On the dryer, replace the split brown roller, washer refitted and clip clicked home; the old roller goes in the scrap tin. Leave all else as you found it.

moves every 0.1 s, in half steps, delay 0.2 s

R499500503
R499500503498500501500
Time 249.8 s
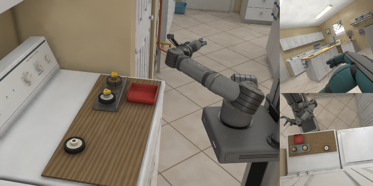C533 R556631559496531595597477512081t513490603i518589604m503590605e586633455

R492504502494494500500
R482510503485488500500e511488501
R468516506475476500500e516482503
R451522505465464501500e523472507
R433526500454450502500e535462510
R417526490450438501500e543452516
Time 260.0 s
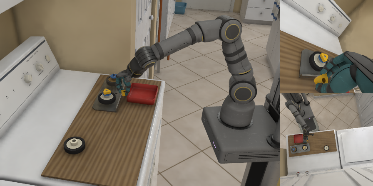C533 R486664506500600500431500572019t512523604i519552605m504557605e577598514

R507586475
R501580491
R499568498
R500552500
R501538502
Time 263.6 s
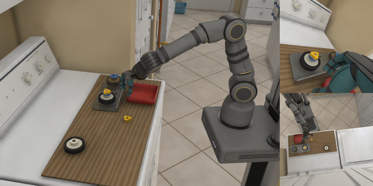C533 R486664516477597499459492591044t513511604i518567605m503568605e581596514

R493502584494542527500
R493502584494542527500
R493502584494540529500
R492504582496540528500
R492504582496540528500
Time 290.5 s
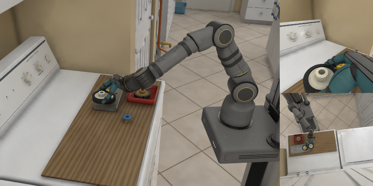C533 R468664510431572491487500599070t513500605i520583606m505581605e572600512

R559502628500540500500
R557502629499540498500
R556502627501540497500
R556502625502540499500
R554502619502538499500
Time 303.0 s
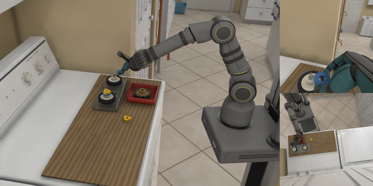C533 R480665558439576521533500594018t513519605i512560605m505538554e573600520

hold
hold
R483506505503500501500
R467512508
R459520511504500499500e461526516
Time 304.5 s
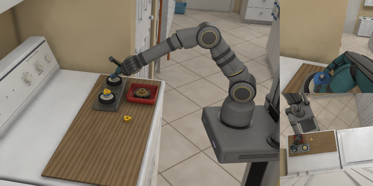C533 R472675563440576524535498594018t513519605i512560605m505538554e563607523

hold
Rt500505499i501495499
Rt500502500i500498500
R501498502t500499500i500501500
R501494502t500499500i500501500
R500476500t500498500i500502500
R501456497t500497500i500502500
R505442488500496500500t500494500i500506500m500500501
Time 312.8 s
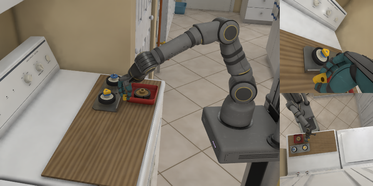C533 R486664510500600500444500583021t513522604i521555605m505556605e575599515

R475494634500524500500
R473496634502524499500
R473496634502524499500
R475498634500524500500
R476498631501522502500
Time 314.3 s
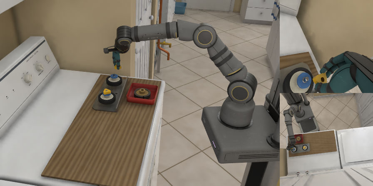C533 R475662565500600500475500597021t513522604i520554605m505556605e562610530

R486512496
R475526493501500497500
R472536492
R479538494501500497500
R489534497
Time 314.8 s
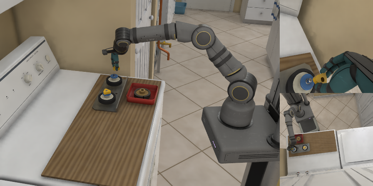C533 R472666564501600501475499597021t513522604i520554605m505556605e559613530

R496528499
R497518499
R500510500
hold
hold
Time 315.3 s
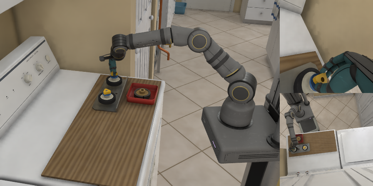C533 R471671563501600501475499597021t513522604i520554605m505556605e557615530

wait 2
R500506500
R500512500
R500518500
R500518500
R500520500t501517495i498492497m500491496
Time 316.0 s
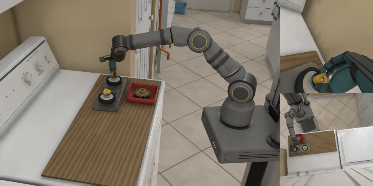C533 R471672563501600501475499597021t513522604i520554605m505556605e557615530

R500522500t501519494i498491497m500490496
Rt501521493i498490497m500489496
hold
R498512501
R498504501
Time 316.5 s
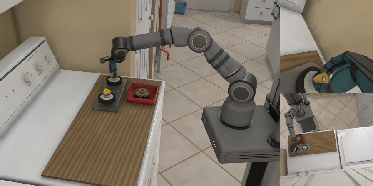C533 R471673563500600502475498597020t513523604i520554605m506556605e557615530

R498496501
R500492500
R500492500
Rt501518495i499492498m499489496
Rt501515496m499490496
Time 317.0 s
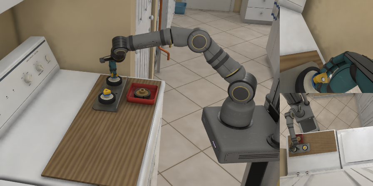C533 R471672563501600501475499597020t513523604i520554605m506556605e557615530

Rt501518495m499489496
Rt501520494i498490497m500488495
Rt502521493
R500496500t501511498i499495499m500494498
R500498500t500499500i500501500m499500500
R500500500m500501500
Rt500499500i500502500m500502500
R500488500t500498500i500502500m500502500
R500468500t500497500i500503500m500503500
R504452499501502502500t500492499i500509499m500508499
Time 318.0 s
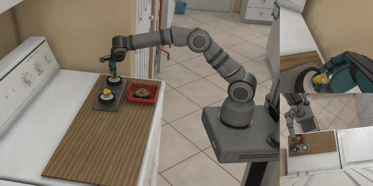C533 R471672563501600501475499597024t513520605i521556606m505558606e557615530

R511446496500504506500t500488500i500514500m501512500
R521448493500508515500t500485500i499517500m501516500
R532454490500514525500t500483500i499518500m501517500
R542462487498520532500t500482499i499518499m500518499
R550466484495522539500t500485498i500513499m500514499
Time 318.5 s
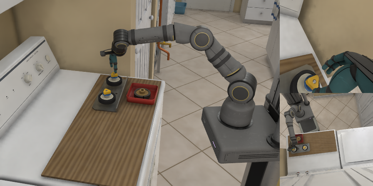C533 R473662562494600502479497598059t513504605i520575606m505575606e562609529

R552470484496524541500i500508499
R553470483496524541500m500504500
R553472481496524541500
R555472481496524541500
R553472481496524541500
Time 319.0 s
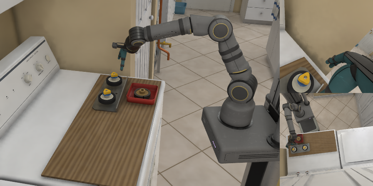C533 R482656559469595502495496600081t512490603i520589604m505589605e579598523

R551474482496522541500
R544476486496520535500
R536482489498516528500
R523488493499512517500
R511494496499506509500
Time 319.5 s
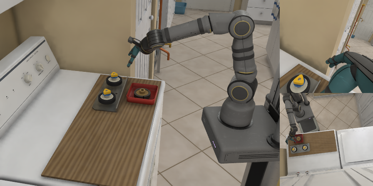C533 R492650556443582507511499599081t512489603i520589604m505590605e593593516

hold
hold
hold
hold
hold
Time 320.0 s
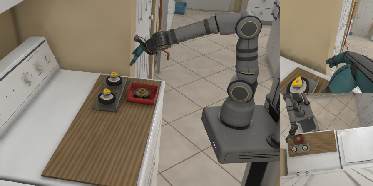C533 R494649555439579509515500599081t512489603i520589604m505590605e595593514

hold
hold
hold
hold
hold
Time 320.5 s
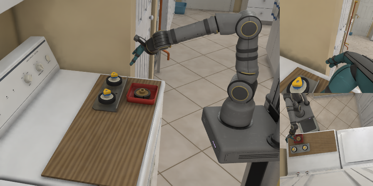C533 R494649555439579509515500599081t512489603i520589604m505590605e595593514

done
